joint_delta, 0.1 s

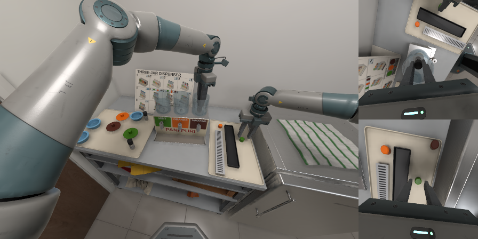R joints 98 54 -111 101 -88 76 -124, 599 -355 50, 0 0 -100, -16 -99 0, 41. L joints 117 -6 -122 62 -49 76 164, 672 -92 223, 0 0 -100, -94 -33 0, 25. Torso joints 630. Base. Head 2 42. Camera 140 0 581, 74 3 -67, 4 -100 0

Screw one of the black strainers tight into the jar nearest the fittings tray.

L491504518497481511397494 B500500500
